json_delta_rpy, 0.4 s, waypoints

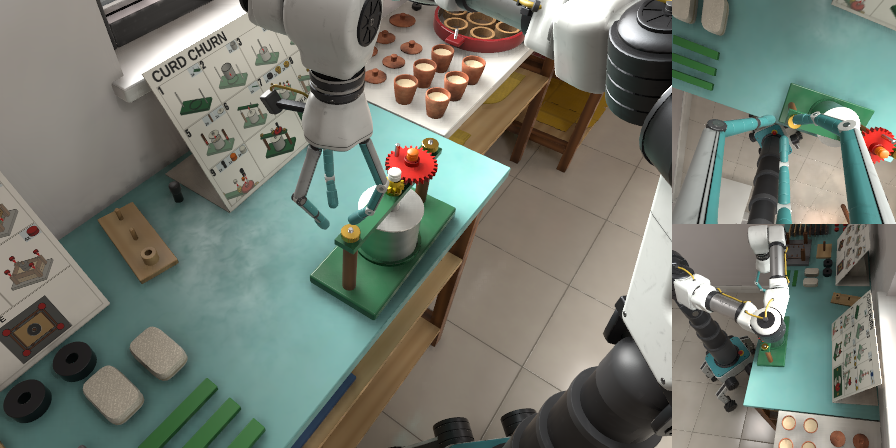R 358 -265 1028, 0 1 -100, -82 -58 -1, 32, tips 0 -22 200, 19 11 199, -19 11 200. Base. Camera 415 199 1556, -8 -64 -76, -99 12 0

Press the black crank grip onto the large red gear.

{"arm": {"position": {"x": 0.9, "y": 7.0, "z": 1.9}, "rotation": {"roll": -0.4, "pitch": 0.0, "yaw": 0.1}, "index": {"index_x": -0.5, "index_y": -0.7, "index_z": 0.0}, "middle": {"middle_x": -0.5, "middle_y": 0.1, "middle_z": 0.0}}, "base": {"forward": 11.3, "left": 11.4, "turn_left": 5.1}}
